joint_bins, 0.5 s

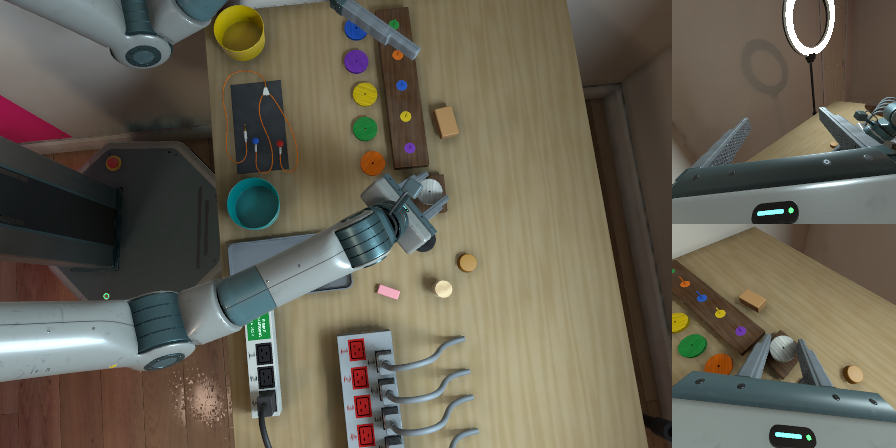R joints 32 3 -27 72 -152 57 -16, 778 -4 53, 55 43 -72, 62 -78 0, 49. L joints 21 1 16 106 58 -65 132, 742 193 329, 81 -59 -7, -59 -81 -3, 128. Torso joints 796. Camera 598 -191 955, 0 14 -99, 100 -1 0

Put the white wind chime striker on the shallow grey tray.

107 142 135 190 122 162 147 77 128 128 128 128 128 128 128 255 128
